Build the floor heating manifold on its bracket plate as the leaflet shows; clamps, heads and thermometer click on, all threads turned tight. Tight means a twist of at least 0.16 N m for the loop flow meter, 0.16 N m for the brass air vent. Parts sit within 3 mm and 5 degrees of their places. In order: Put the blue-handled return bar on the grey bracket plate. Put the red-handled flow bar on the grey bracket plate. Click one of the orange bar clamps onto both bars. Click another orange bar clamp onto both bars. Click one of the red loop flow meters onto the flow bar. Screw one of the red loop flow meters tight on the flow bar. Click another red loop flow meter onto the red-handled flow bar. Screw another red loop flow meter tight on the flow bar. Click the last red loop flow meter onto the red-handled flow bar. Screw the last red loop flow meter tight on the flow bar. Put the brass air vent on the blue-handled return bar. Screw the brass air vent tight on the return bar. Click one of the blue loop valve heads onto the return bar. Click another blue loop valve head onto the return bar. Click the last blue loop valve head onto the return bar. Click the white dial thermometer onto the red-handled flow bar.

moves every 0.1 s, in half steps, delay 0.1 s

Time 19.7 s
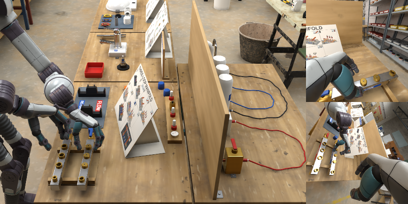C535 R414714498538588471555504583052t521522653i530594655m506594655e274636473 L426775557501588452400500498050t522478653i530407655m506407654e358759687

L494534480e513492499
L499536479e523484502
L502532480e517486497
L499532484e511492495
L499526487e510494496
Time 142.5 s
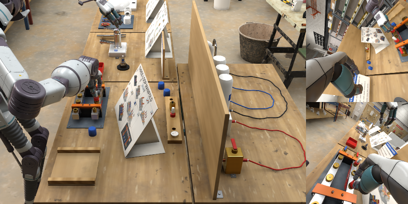C535 R422765656500600498521502598004t521545653i530569654m506571655e384691525 L440715766544589515443515581036t521470653i530414654m506414654e309658843

R498500501499576498500
R499500503499580498500
R499500503499584498500
R499500503499588498500
R499500503499590498500t502508498e521576564
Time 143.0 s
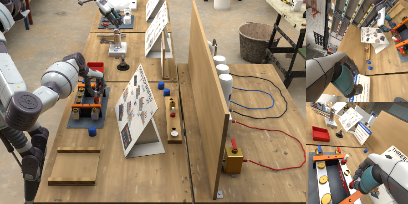C535 R422765657498600498579502561004t521546653i530569654m505572655e379706527 L440714766544589514443515581036t521470653i530414654m506414654e309658843

R499500503497590499500e537570578
R501500502497590499500e544566590
R501500502496582500500
R500500500496550500500
R498500501
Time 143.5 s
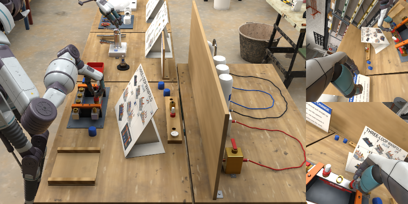C535 R423765657497600501599503486004t523546653i530570654m506571655e386724546 L440715766544589515443514581036t521470653i530414654m506414654e309658843

R497500499497504499500
hold
hold
R500500500500500500500
hold
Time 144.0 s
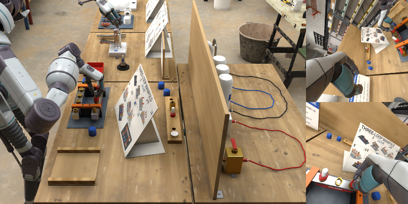C535 R423765657498600500597502477004t523546653i530570654m506571655e387727549 L440714766544589515443515581036t521470653i530414654m506414654e309658843

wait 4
Rt499508498i499496499m501492497
hold
Rt499507498m501493497
R498500501500498500500t500503499i500498500m500497499
R497500499498496501500t500500499i501500500m499500500
R497500499498494501500t500499500i500501500m500501500
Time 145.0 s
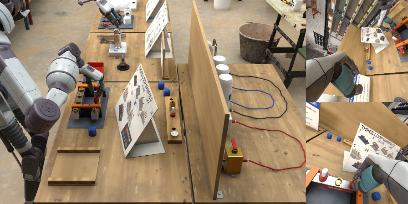C535 R423765657498600500598502478004t523545654i530570654m506571655e387727549 L440715766544589515443515581036t521470653i530414654m506414654e309658843

Ri500501499
R497500499500496500500t500499500i500501499m500501499
R497500499500494500500t500498500i500502500m500502500
R499500498500464500500t500494500i500506500m500506499
R499500498502426499500t499491500i499511500m501510499e475432422
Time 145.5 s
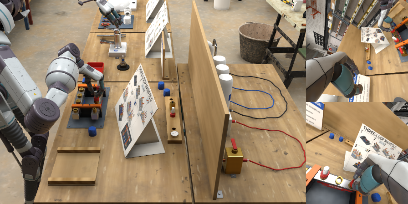C535 R422765657498600499598502483009t523544653i531572654m505574655e387726548 L440715766544589515443515581036t521470653i530414654m506414654e309658843

R498498497502404499500t499489500i499514500m501512499
R495498496503398501500t499491500m500508500
R498498497506402501500i500504501e471412426
R501498497506410501500
R501500497506416501500i500499500
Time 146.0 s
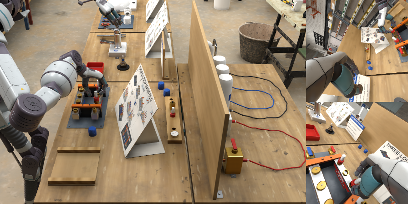C535 R422765657499600496581503559035t521531653i530587654m506587654e381706529 L440714766544589515443515581036t521470653i530414654m506414654e309658843

R502502496504424502500m500499500
R504500495504430502500
R505500497504432502500
R503502498504432502500
R503502498502432503500
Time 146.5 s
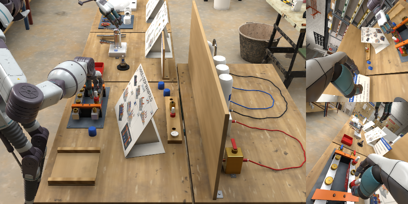C535 R422766656501600498523502597035t521530653i530586654m506586654e383692525 L440714766544589515443515581036t521470653i530414654m506414654e309658843

R503502498502428503500
R504504500501422502500e549498540
R504506500499416503500
R504504500499408503500
R503506501499400503500e569508577
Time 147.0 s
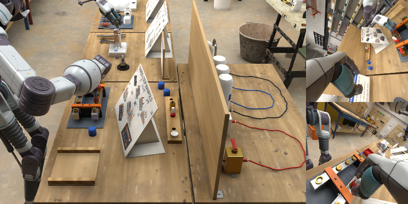C535 R422767655501600500455501589035t521530653i530586654m506586654e394690533 L440714766544589515443514581036t521470653i530414654m506414654e309658843

R503506501498396501500
R506506501498396501500e574498593
R504508502497396502500
R504508502496396500500e564492595
R504508502497396499500e556486590
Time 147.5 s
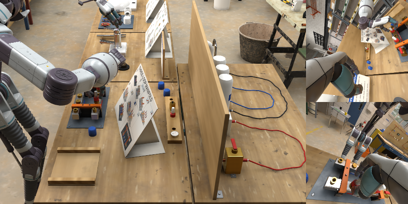C535 R423769655500600502401500517035t521530653i530586654m506586654e411692554 L440715766543589515443514581036t521470653i530414654m506414654e309658843

R502510503497394499500e550484584
R502512503497394499500e543486577
R502510503496398498500e535482568
R501504502496430498500
hold
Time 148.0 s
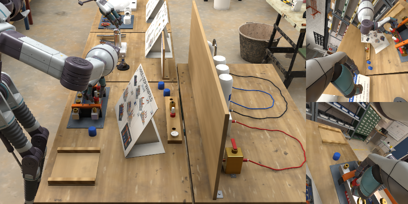C535 R423771655499600501429500429035t521530653i530586654m506586654e422688573 L440714766544589515443514581036t521470653i530414654m506414654e309658843

R500500500497494499500
hold
Rt500502500m500499500
Rt500505500i500496500m500496500
Rt500505500m500495500
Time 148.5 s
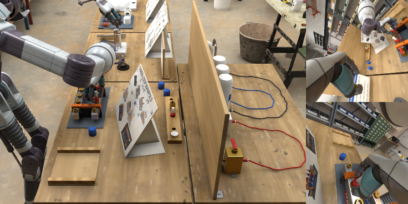C535 R423772655499600500439499421035t521530653i530586654m506586654e424687576 L440714766544589515443514581036t521470653i530414654m506414654e309658843

Rt500505500i500496500m500495500
Rt500499500i500496500m500495500
Ri500496500m500495500
Ri500496500m500495500
Ri500495500m500495500
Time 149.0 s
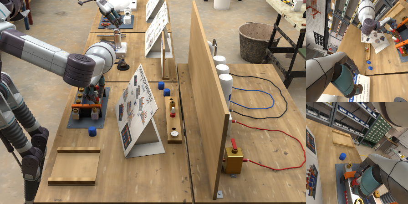C535 R423771656499600499439499421025t521533654i530580654m506578654e424687576 L440714766544589515443515581036t521470653i530414654m506414654e309658843

Ri500495500m500495500
Ri500495500m500495500
Rt500505499i500499499m500499499
Rt501510498i500497498m500499498
Rt501514497i500494498m500498498
Ri500493498
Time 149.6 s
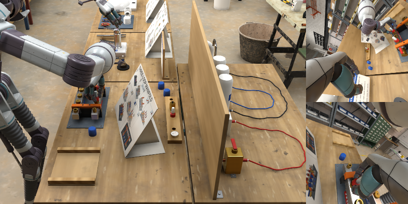C535 R423771655499600499439499421020t521534653i530576654m505573654e424687576 L440714766544589515443515581036t521470653i530414654m506414654e309658843

Rm501496499
Rt501510498
Rt500508498i500495498m500497499
R500500500500502500500m500497499
R500500500500534500500e501476490
R499500498500576500500e492480468
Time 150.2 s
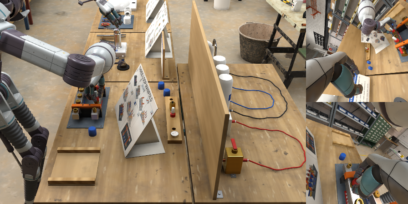C535 R423772656499600499436499423019t522535653i530576654m506573654e424688576 L440714766544589515443515581036t521470653i530414654m506414654e309658843

R499500498500600500500
R497500499501606502500t502510498i499494499
R497500499501602502500t502511497i499493498m500496498
R497500499500598500500t502512497
R498500501502600499500
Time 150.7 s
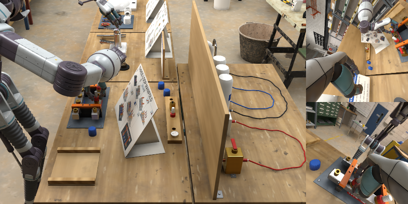C535 R423772656500600499400500502019t521535653i530575654m505573654e417689562 L440714766544589515443515581036t521470653i530414654m506414654e309658843

R498498501503602501500e434510409
R497498499503604501500
R499498498502606499500e428496411
R500498500502600499500
R500498500503590498500
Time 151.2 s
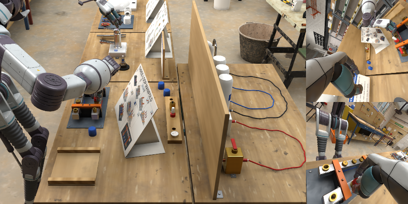C535 R423772656499600498443501582019t521535653i530576654m505573654e401691541 L440715766544589514443515581036t521470653i530414654m506414654e309658843

R500498500503582498500e443488443
R497498499503576498500
R498498501503570498500e446522463
R498498501502568499500e442548471
R497498499502568499500
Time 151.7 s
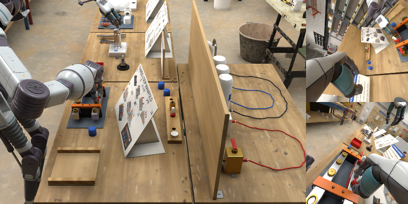C535 R423772656499600499511501599019t521535653i530575654m505573654e387691528 L440715766544589514443515581036t521470653i530414654m506414654e309658843

R497498499501568497500
R498498501499566498500
R498496501499556498500
R498496501501540497500
R497498499501530497500
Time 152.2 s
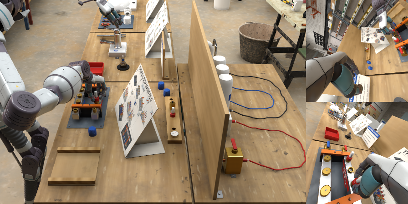C535 R423772656498600500562501578019t521536653i530576654m505574654e378703525 L440715766544589514443515581036t521470653i530414654m506414654e309658843

R497496499499528498500
R500496500499530498500
R500496500499530498500
R497496499499528498500e503520512
R498498501497542499500
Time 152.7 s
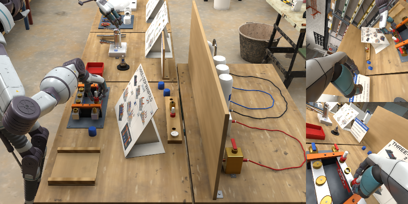C535 R423772656499600500581500559019t521536653i530576654m505574654e375710527 L440715766544589514443515581036t521470653i530414654m506414654e309658843

R500498500498572501500
R499498498498596501500e521586574
R499498498497604499500e534588596
R497498499494586499500e537568590
R497498499494546499500
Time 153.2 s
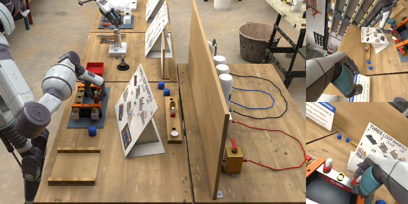C535 R423772656499600502599501490019t522536653i530577654m505574654e379726541 L440715766544589515443514581036t521470653i530414654m506414654e309658843

hold
Rt502508498
Rt501509498i500491498
R499500498500500500500t501510498
hold
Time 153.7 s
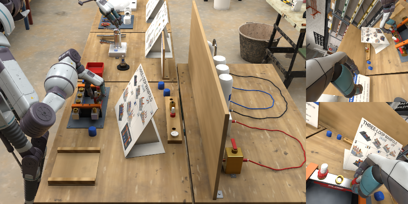C535 R423772656500600500598500478019t523536653i530577655m505573654e382730548 L440714766544589515443514581036t521470653i530414654m506414654e309658843

hold
hold
R500500500500500500500
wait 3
R497498499498498501500t500508498i499494498m501497499
R497498499498496501500t500503500i500498500m500499500
R497498499498494501500t500499500i501500500m499500500
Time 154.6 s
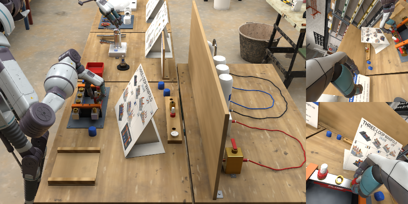C535 R424772656500600500598500478019t523535653i530576655m506573654e382730548 L440715766544589515443515581036t521470653i530414654m506414654e309658843

R497498499500494500500i500501500m500501500
R498500501500494500500t500499500
R498500501500488500500t500499500m500501500
R497498499500454500500t500497500i500502499m500503499
R497498499501418502500t499494500i500507499m500510499e479420417
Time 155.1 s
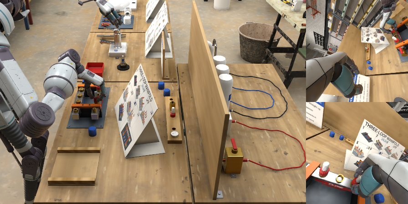C535 R423772656500600499599500485022t523534653i530579655m505575655e382729546 L440714766544589515443515581036t521470653i530414654m506414654e309658843

R496498498503400501500i500509499m501513499
R495496496506398501500t499497500i499506500e476400416
R498498497506404501500t499500500i499501501m500503501
R501496497506412501500m500499501
R502498499504420502500t500501500i500499500
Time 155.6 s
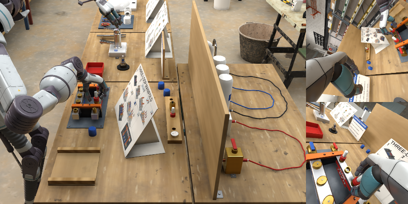C535 R422772656500600498577501564039t522529653i530588655m506588654e378707527 L439714766544589515443515581036t521470653i530414654m506414654e309658843

R502498496504428502500
R502498496504432502500e529442498
R503498498504434502500
R506498499501434502500
R503500498501434502500
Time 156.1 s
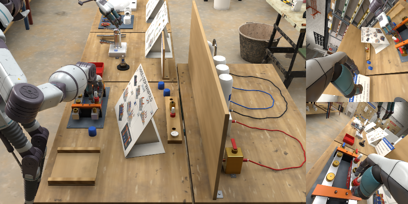C535 R422771655501600499520500598036t521529653i530586655m506587654e383692525 L440714766544589515443515581036t521470653i530414654m506414654e309658843

R503500498501430502500
R502500499499424503500
R503500501499416503500
R503500501499408503500
R504500500499400503500e573504579
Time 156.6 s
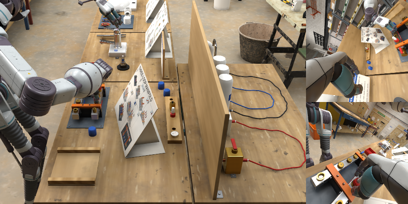C535 R422771655501600500454500589036t521529653i530587655m506586654e394691534 L440714766544589515443514581036t521470653i530414654m506414654e309658843

R506500501498396501500
R504498502497396499500e575494594
R502500503496396500500
R504500502496394500500e564488595
R502500503496394500500
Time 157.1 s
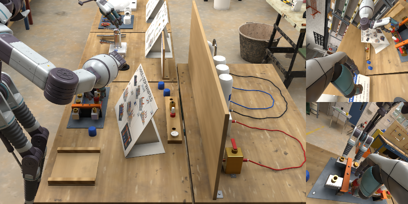C535 R423772655500600502401500515036t521529653i530587655m506586654e412692554 L440715766544589515443514581036t521470653i530414654m506414654e309658843

R502500503497396499500e549480582
R502500503497396499500
R502500503497400499500e536474565
R501500502497434499500
R501498502496474498500
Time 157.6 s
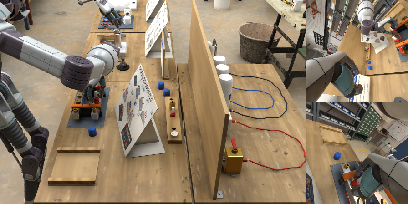C535 R423772655499600501430500428036t521529653i530587655m506586654e423687574 L440715766544589515443514581036t521470653i530414654m506414654e309658843

hold
hold
hold
hold
Rt500504500i500497500m500497500
Rt500505500i500495500m500495500
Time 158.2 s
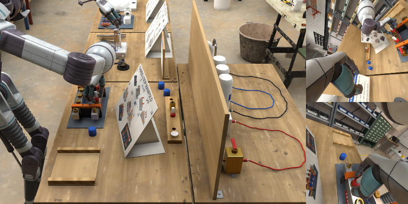C535 R424772655500600500439499421036t521529653i530587655m506586654e424686576 L440714766544589515443515581036t521470653i530414654m506414654e309658843

Rt500505500i500495500m500495500
Rt500505500i500495500m500495500
Rt500499500i500495500m500495500
Rt500499500i500495500m500495500
Ri500495500m500495500
